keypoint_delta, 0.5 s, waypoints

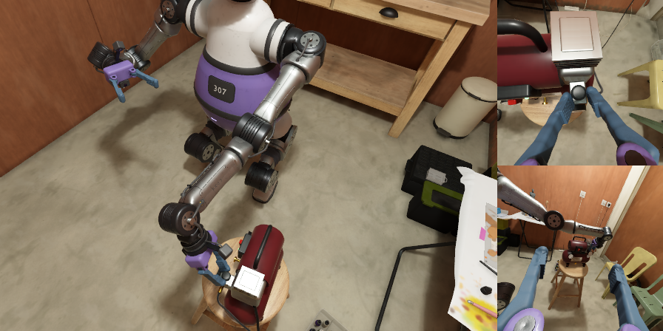R -307 544 717, 71 8 -70, -70 -4 -72, 100. L -33 747 236, 44 85 -30, -25 -20 -95, 22. Camera 1415, 4 78 62, 100 -5 0

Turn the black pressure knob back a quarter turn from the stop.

R500500500 L518500520459501479477499454
